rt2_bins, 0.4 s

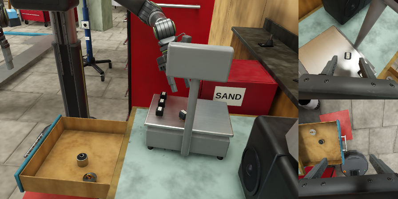R 597 61 444, 0 0 -100, 0 -100 0, 110. L 519 691 371, 41 36 -84, 65 -76 -1, 56. Camera 1263 631 754, -86 -6 -51, -9 100 3

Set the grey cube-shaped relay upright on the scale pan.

1 128 128 128 128 128 128 0 128 128 128 128 128 128 125
